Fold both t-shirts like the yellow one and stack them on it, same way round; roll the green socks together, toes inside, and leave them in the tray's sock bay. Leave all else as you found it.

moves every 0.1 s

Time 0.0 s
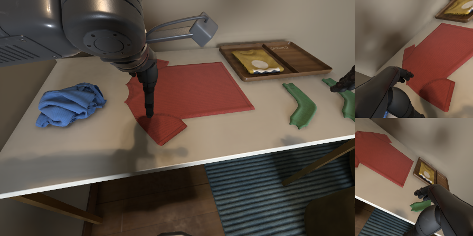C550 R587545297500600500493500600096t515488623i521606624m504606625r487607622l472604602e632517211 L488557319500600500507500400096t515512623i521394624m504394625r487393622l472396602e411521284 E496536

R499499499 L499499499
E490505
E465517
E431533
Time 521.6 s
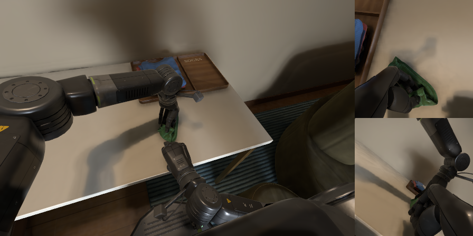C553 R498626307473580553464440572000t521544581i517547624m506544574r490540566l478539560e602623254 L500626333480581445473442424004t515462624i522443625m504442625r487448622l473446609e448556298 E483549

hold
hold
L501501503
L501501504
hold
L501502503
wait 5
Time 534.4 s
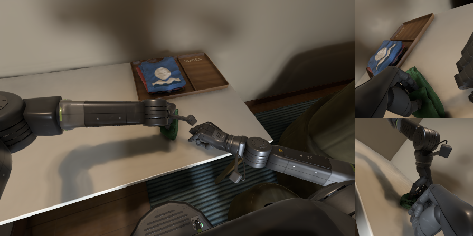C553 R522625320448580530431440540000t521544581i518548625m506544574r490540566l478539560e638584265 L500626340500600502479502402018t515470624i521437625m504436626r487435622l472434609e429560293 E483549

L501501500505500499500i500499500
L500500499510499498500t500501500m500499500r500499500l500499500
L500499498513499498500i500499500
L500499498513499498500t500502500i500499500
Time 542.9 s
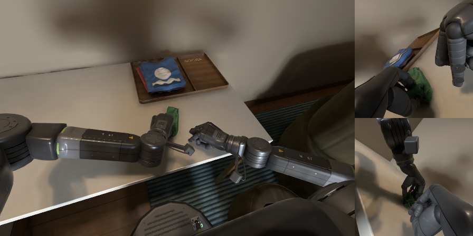C553 R522625320447579530431439540000t521544581i518548625m506544574r490540566l478539560e638584265 L500629334505594534485534407012t516463622i521438624m504434624r487437621l472436609e424571289 E483549

hold
Lt500498500i500503500r500502500l500502500
L501502502t499500501i500501500m500501500r500502500
Lt499502501
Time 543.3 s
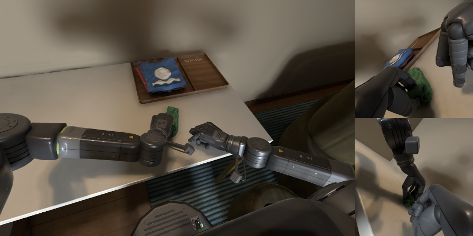C553 R522625320447579530431439540000t521544581i518548625m506544574r490540566l478539560e638584265 L500628334505594534485534407012t516464623i521438625m504435624r487439621l472438609e424571289 E483549

Lt499502501r500502500l500501500
Lt499502501i500500501m500500501
Lt499502501
Lr500501500l500501500
Li500501500m500501500r500502500l500502500
hold
Lm500501500
Lt500497500i500501500m500501500
L501502503t500493498i500504499m500503499
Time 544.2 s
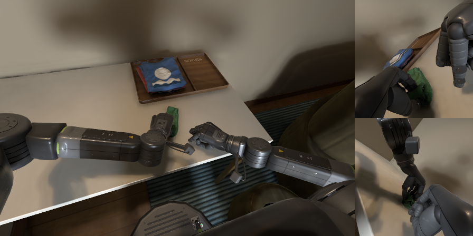C553 R522625320447579530431439540000t521544581i518548625m506544574r490540566l478539560e638584265 L500628334505594534485534407014t515467624i521439625m504436625r487442622l472440609e424571289 E483549

L502502504t501488497i500506498m500504499r500501500l500501500
L502502504t501487496i499507498m500504499r500502500
L502502503499500500500
Li499507498m500503499l500501500
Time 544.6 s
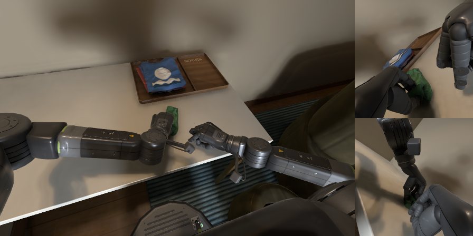C553 R522625320447579530431439540000t521544581i518548625m506544574r490540566l478539560e638584265 L500628335505594533485533407008t516462623i521440625m504439625r487443622l472441609e424571289 E483549

hold
Lt501490497m501503499r500501500l500501500
hold
Lm500503499
Li500508498r500501500l500501500
Lm500504499
hold
Lt501489496r500501500
L500502501t500491497i500507498m500503499l500499500
L500502500t500496499i500504499m500502500r500498500l500497500
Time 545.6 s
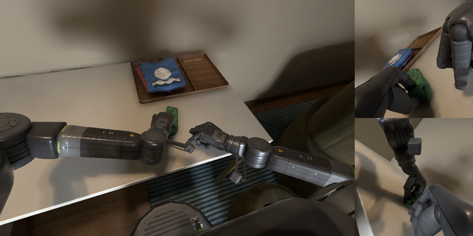C553 R522625320447579530431439540000t521544581i518548625m506544574r490540566l478539560e638584265 L500628335505594533485533407007t516462623i521440625m504440625r487444622l472443609e424571289 E483549

L501501500t499503501i500500499m500499500r500495500l500494500
L501501501499500501500i500501500m500502500r500497499l500497500
L501501502498500501500
L501501503498500501500i500501500m500502500r500501500
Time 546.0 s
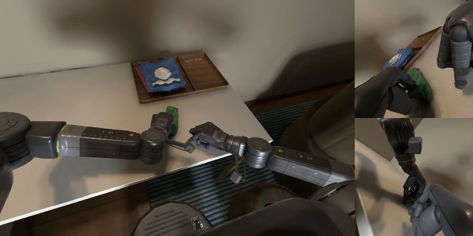C553 R522625320447579530431439540000t521544581i518548625m506544574r490540566l478539560e638584265 L500628335505595532485532406011t515466625i521440626m504440626r487441621l472439609e424570289 E483549

L502501503498500500500t500498500i500502500r500503500l500503500
L502501503498500500500t500492498i500504499m500503499r500505500l500506500
L501500503498500500500t501487496i500507498m500504498
L501500503498500501500t501484495i499508497m500505498r500503500
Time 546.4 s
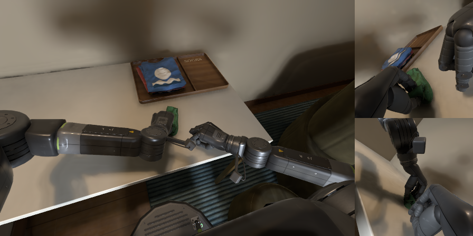C553 R522625320447579530431439540000t521544581i518548625m506544574r490540566l478539560e638584265 L500628335505596529485529406008t516464624i521441626m504441625r487445622l472444609e425569290 E483549

L501500504497500501500i499508497
L502498505494500501500
L501496505492500501500
L502495505490500502500t501486495r500501500e480481494
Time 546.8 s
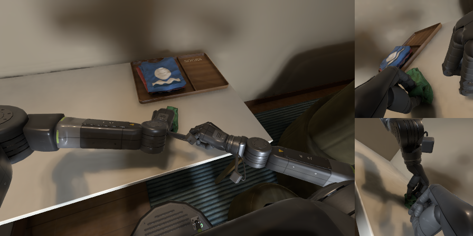C553 R522625320447579530431439540000t521544581i518548625m506544574r490540566l478539560e638584265 L500626336504597522485522404006t516463624i521441625m503441625r487446622l472445609e425566291 E483549

L501496506490500502500l500501500e481480495
L502497507489500502500
L502498507489500502500
L502496508488500502500
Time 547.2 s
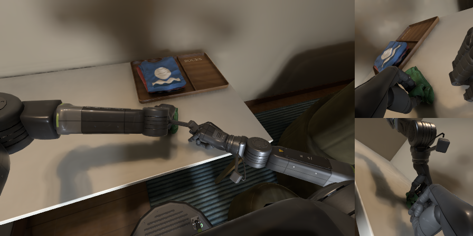C553 R522625320447579530431439540000t521544581i518548625m506544574r490540566l478539560e638584265 L500624337501600507485507401006t516463624i521441625m503441625r487447622l472446609e428560293 E483549

L501497508488500502500
L501498508487500502500
L502499508487500502500
L502500509487500502500
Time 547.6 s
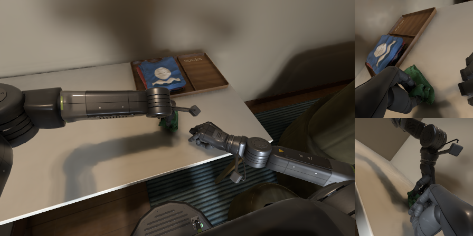C553 R522625320447579530431439540000t521544581i518548625m506544574r490540566l478539560e638584265 L501623339498599490485490402006t516463624i521441625m503442625r487447622l472446609e432556295 E483549

L502501509488500502500
L501501509488499502500
L502502509488499502500
L502503510487499502500
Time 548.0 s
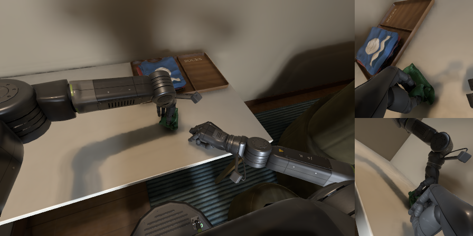C553 R522625320447579530431439540000t521544581i518548625m506544574r490540566l478539560e638584265 L501622341496596473486473405006t516463624i521441625m503442625r487447622l472446609e437556296 E483549

L502504509488499502500
L502503509489499502500
L502504509489500502500
L502505509490500502500
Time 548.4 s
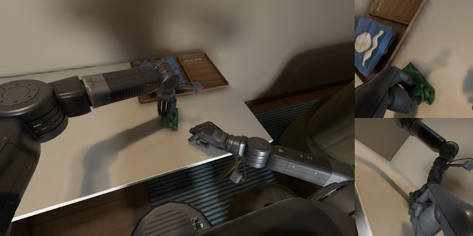C553 R522625320447579530431439540000t521544581i518548625m506544574r490540566l478539560e638584265 L501623344494590458488457411006t516463624i521442625m503442625r487447622l472446609e445557298 E483549

L502506509491500502500
L502507509491500502500e493509498
L502508509492500501500
R504501499500500501500 L502509508492500501500
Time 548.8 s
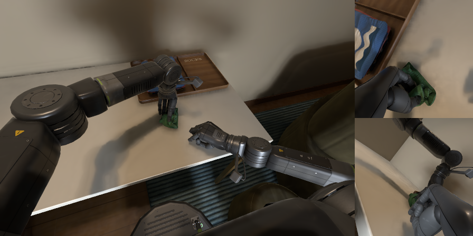C553 R522625320447579530431439540000t521544581i518548625m506544574r490540566l478539560e637584265 L501625346493584446488446417006t516463624i521442625m503442625r487447622l472446609e453561298 E483549

L502506507495500501500
L502505505
hold
hold
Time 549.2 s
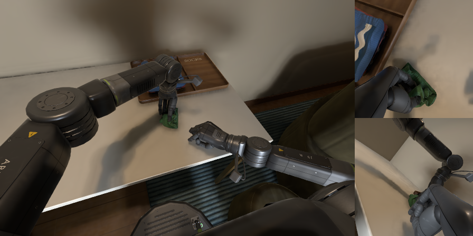C553 R522625320447580530431439540000t521544581i518548625m506544574r490540566l478539560e637583265 L501626347492582443489442419006t516463624i521442625m503442625r487447622l472446609e457562298 E483549

hold
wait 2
L502501503
L501501502
L501501502499500500500
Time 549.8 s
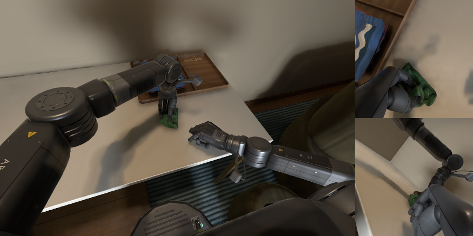C553 R522625320447580530431440540000t521544581i518548625m506544574r490540566l478539560e637584265 L501626346492582443489442419006t516463624i521442625m503442625r487447622l472446609e457562298 E483549

hold
hold
hold
L502502503503500500500t501487496
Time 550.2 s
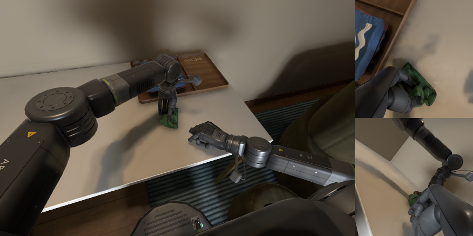C553 R522625320447580530431440540000t521544581i518548625m506544574r490540566l478539560e637584265 L501626346492581442489442420006t516463624i521442625m503442625r487447622l472446609e457562298 E483549

L502501503506500500500
L501501503507500499500t500491497i500506498m501503499r500499500l500498500
L501501503507500499500t500498499i500501500m501500500r500495500l500494500e458501495
R505501499 L502501503507500499500t499504500i500498500m500498500r500492500l500493500
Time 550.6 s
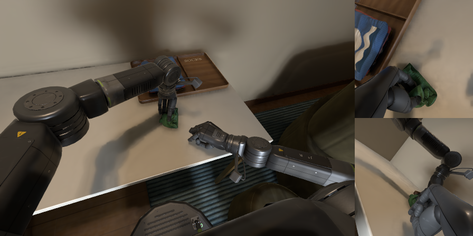C553 R522625320447580530431439540000t521544581i518548625m506544574r490540566l478539560e637584265 L501626347493586450488449415007t516464624i521441625m504441625r487445622l472443609e452562298 E483549

L502500503507500499500l500494500
L502500503509500499500t499506500i500496500m500496500r500494500l500494500
L502500504511500499500t499503500i500498500m500497500r500498500l500497500
L502501503511500498500t499506500i500496500m500496500r500496500l500495500
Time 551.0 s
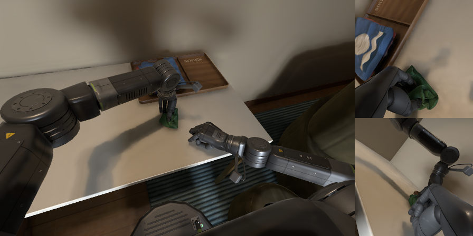C553 R522625320447580530431440540000t521544581i518548625m506544574r490540566l478539560e637584265 L501625348494592461488461409017t515469625i521437626m504437625r487437622l472436609e446562297 E483549

L501501503511500498500t500502500i500498500l500497500
L501502504510500499500
L502502504510500499500i500499500l500499500
L502502504509500499500
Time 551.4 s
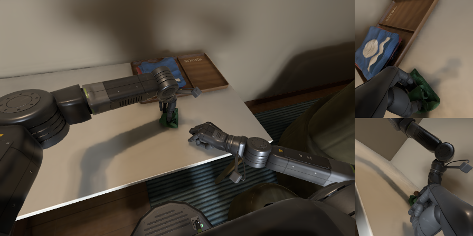C553 R522625320447580530431440540000t521544581i518548625m506544574r490540566l478539560e637584265 L501625349496597475487475404021t515472625i521435625m504435625r487435622l472433609e441562297 E483549

L501501504509500499500
L501501503509500499500
L501502502509500499500t500499500i500501500m500501500r500501500l500501500
L501503501509500499500
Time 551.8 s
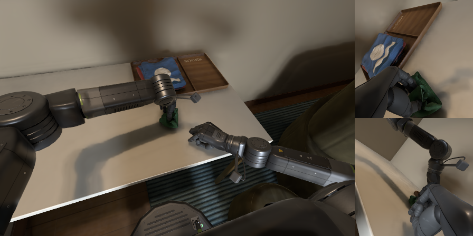C553 R522625320447580530431440540000t521544581i518548625m506544574r490540566l478539560e637584265 L501625350498599486486486402022t515472625i521435625m504435625r487435622l472432609e438562296 E483549

L501502502509500499500e467498490
L502502502506500499500
L502501502
hold
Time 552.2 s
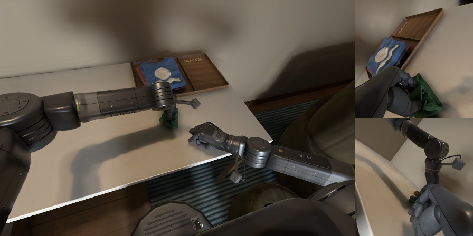C553 R522625320447580530431440540000t521544581i518548625m506544574r490540566l478539560e637584265 L502625351499600496486496401020t515471625i521436625m504436625r487436622l472433609e436563295 E483549

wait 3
L501502502
hold
L501503502
hold
L501502502
hold
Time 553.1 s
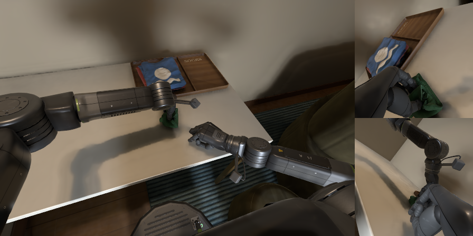C553 R522625320447580530431440540000t521544581i518548625m506544574r490540566l478539560e637584265 L502626351499600496486496401020t515471625i521436625m504436625r487436622l472433609e436563295 E483549

L501501502502500500500i500499500m500499500r500499500l500499500
L501500501506500499500t500501500
L501499499509500499500r500498500
L501498498510500499500m500499500l500499500
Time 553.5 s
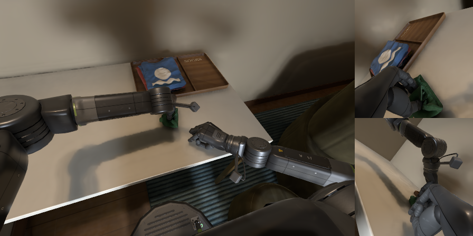C553 R522625320447580530431440540000t521544581i518548625m506544574r490540566l478539560e637584265 L502625351500600505486505401022t515472625i521435625m504435625r487434622l472432609e434563294 E483549

L500498499511500499500i500499500
L500498499512500498500
L500499499512500498500
L500499498511500499500
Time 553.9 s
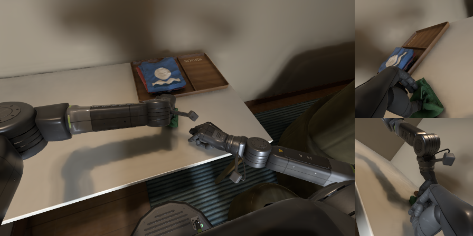C553 R522625320447580530431440540000t521544581i518548625m506544574r490540566l478539560e638584265 L501623351503598521486521403023t515472625i521434625m504434625r487433622l472432609e430566293 E483549

L500499498509500499500e470502487
L500499498509500499500
L501498498509500499500i500501500r500501500
L500498496511500499500
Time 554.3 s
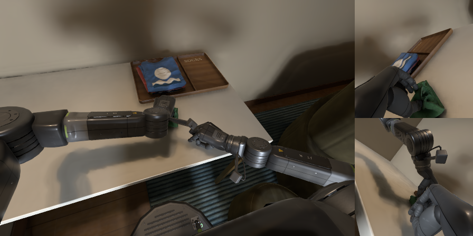C553 R522625320447580530431440540000t521544581i518548625m506544574r490540566l478539560e638584265 L501621350504594533487534407022t515472625i521434625m504434625r487434622l472432609e428568291 E483549

L500497495506500499500t500497500i500502500m500501500r500505500l500505500
L499498495497500500500t501492498i500503499m500502499r500506500l500506500
L500499497490500501500t500497500i500501500m500501500r500503500l500504500
L501500500488500502500t500501500m500501500r501498500l500498500
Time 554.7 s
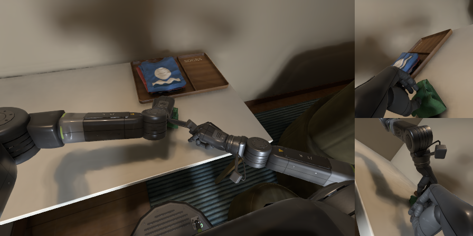C553 R522625320447580530431440540000t521544581i518548625m506544574r490540566l478539560e638584265 L500620347504595529487530405016t515467624i521436625m504436625r487439622l472437609e426568291 E483549

L502500501489500502500t500501500r500501500l500501500
L501500502490500502500t500502500i500501500m500501500r500498500l500498500e480484494
L500501502489500502500i500501500
L501502503489500502500
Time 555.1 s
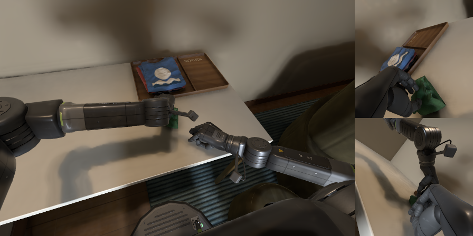C553 R522625320447580530431440540000t521544581i518548625m506544574r490540566l478539560e638584265 L500620347502599515486515402017t515469624i521437625m504436625r487437622l472435609e428563293 E483549

L502502503489500501500
L502502503489500501500
L501501503488500502500i500499500l500499500
L501502503488500502500
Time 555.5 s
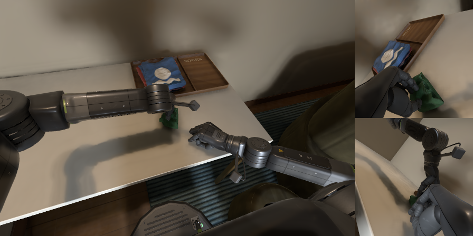C553 R522625320447580530431440540000t521544581i518548625m506544574r490540566l478539560e638584265 L500620347500600499486499401018t515470624i521436625m504437625r487436622l472434609e431560294 E483549

L501502503489500502500t500501500m500499500r500499500
L501503504489500502500
L502503504489500502500t500502500i500499500r500499500l500499500
L502504504489500501500t500501500m500499500
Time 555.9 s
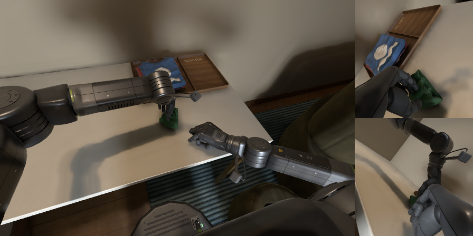C553 R522625320447580530431440540000t521544581i518548625m506544574r490540566l478539560e638584265 L500621347497599484487483402020t515471624i521435625m504436625r487435622l472433609e435559295 E483549

L501504503490500501500t500501500i500499500m500499500r500499500l500499500
L501504503491500502500e484495496
L501504503492500502500t500503500i500497500m500497500r500497500l500497500
L501505503492500501500
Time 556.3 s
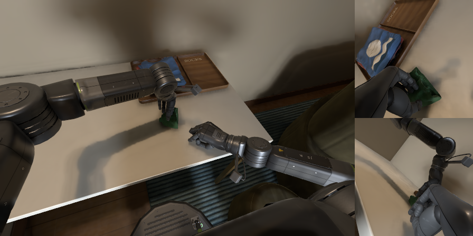C553 R522625320447580530431440540000t521544581i518548625m506544574r490540566l478539560e638584265 L500621347496596471487471405024t515473624i521433625m504433625r487433622l472431609e440558297 E483549

L501505502t500504500i500496500m500496500r500496500l500496500
L501504500
L501503498502500500500t500504500i500496500m500496500r500496500l500496500
L501503498503500500500
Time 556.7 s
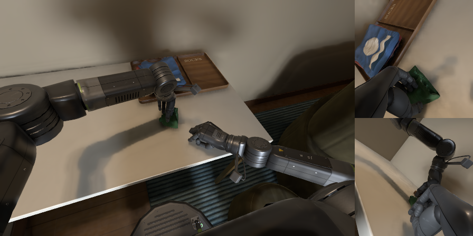C553 R522625320447580530431440540000t521544581i518548625m506544574r490540566l478539560e638584265 L500622346496595470487470406032t515477624i521429625m504429625r487429622l472427609e440559297 E483549

L501503498503500500500t500505500i500496500m500496500r500496500l500495500
L501503498503500500500
L501504498503500500500t500505500i500496500m500496500r500496500l500496500
L501504498503500500500
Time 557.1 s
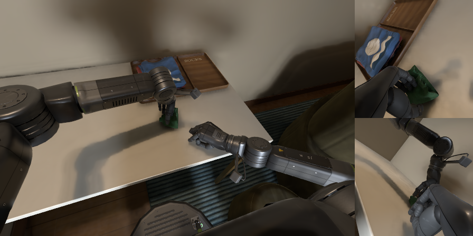C553 R522625320447580530431440540000t521544581i518548625m506544574r490540566l478539560e638584265 L500623345496597474487474404042t514482624i521425626m504425625r487425622l472422609e438559296 E483549

L500503498503500500500t501504500i500496500m500495500r500495500l500496500
L500503498503500499500i500497500
L500503498506500499500t500504500i500496500m500496500r500495500l500496500
L500505496511500499500i500496500m500497500
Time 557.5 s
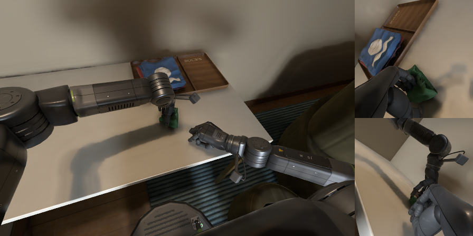C553 R522625320447580530431440540000t521544581i518548625m506544574r490540566l478539560e638584265 L500624344497598481487481403050t515486624i521421626m504420625r487419622l472418609e435559295 E483549

L501505495514500499500t500503500m500497500l501497500
L500506496514500498500
L501505498514500498500l500499500e464503485
L501506499513500498500
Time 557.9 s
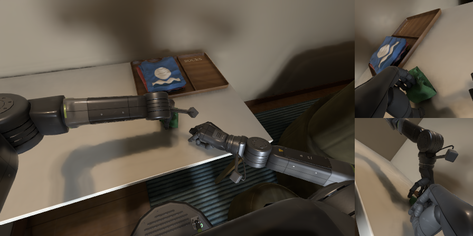C553 R522625320447580530431440540000t521544581i518548625m506544574r490540566l478539560e638584265 L500625343500600501486501401054t515488624i521418625m504418625r487418622l473415609e430562293 E483549

L502506499513500498500
L501506499512500498500
L500506499511500499500
L500506500510500499500
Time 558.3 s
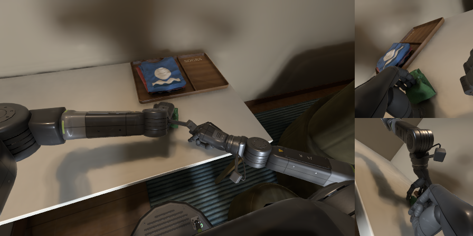C553 R522625320447580530431440540000t521544581i518548625m506544574r490540566l478539560e638584265 L500627343502598518486518403054t515488624i521418625m504418625r487418622l472415609e427566291 E483549

L501505500507500499500
L501504501504500500500
hold
L501502502
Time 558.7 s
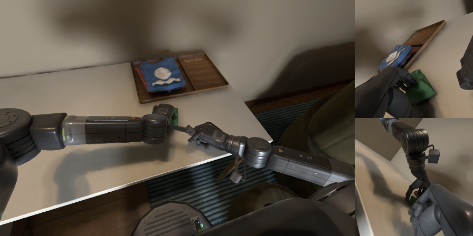C553 R522625320447580530431440540000t521544581i518548625m506544574r490540566l478539560e638584265 L500628343503597523487523404054t515488624i521418625m504418625r487418622l472415609e426569290 E483549

hold
R506500501 Lt500499500r500501500l500502500
R511498506500502500500 L501502502501500500500i500501500m500502500
R518497511499503499500 L501503502502500500500t500498500i500503500m500503500r500502500l500502500
R524495514499505497500 L501503502503500500500t500496500i500502500m500501500r500505500l500505500
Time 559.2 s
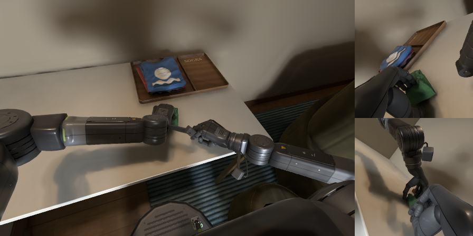C553 R526624323450581530431442543000t521544581i518548625m506544574r490540566l478539560e639581266 L500628343503597525487525404051t515487624i521420625m504420625r487420622l472418609e427569290 E483549

R527495516498506497500 L501503503503500499500t500491500i500504500m500501500r500505500
R528493518498507497500 L502503503503500499500t500499500i500501500r500503500l500502500
R529492519497507496500 L501503503503500500500t500496500i500504500m500503500r500504500l500504500
R530491519496508495500 L501503502504500500500t500501500m500502500r500501500l500501500
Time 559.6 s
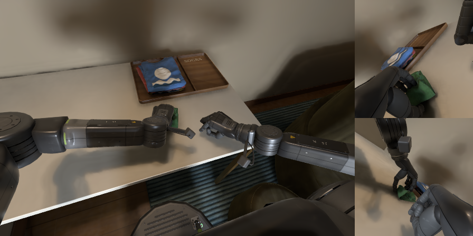C553 R534621331458586531432448551000t521544581i518548625m506544574r490540566l478539560e641571270 L500628344504596529487529405044t515482624i521423626m504422625r487425622l472423609e426571290 E483549

R531490520496509494500 L501502503504500500500t500499500i500501500m500501500r500503500l500503500
R530488522496510494500e499459524 L501503503504500499500t500494499i500503499m500502499r500503500l500503500e477499489
R529489521496510495500e498470518 L501502503504500499500t500497500i500504500m500505500l500502500e477498489
R527490521496510496500e498486509 L502502503504500500500e477500489
